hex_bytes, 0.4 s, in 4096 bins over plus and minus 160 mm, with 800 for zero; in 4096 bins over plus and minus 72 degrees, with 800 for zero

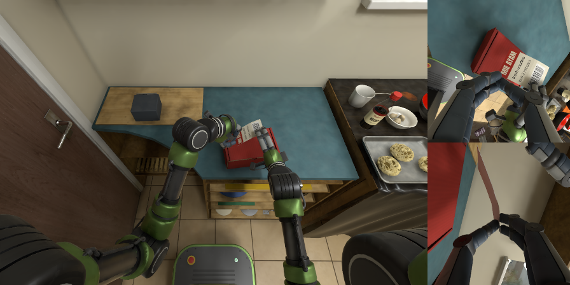R 176 598 427, -23 -6 97, -38 -91 -14, 0, tips 0 -6 145, 12 7 146, -12 7 146. L 66 590 393, 32 90 29, 75 -43 51, 0, tips 0 4 144, 12 -4 146, -12 -5 146. Base. Head 0 57. Camera 778, 0 84 54, 100 0 0

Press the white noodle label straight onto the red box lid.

8AC72C7B9715808764FFF8008008008008008008008008008D37B9A127C97E6802FFB800800800800800800800800800800800800800800
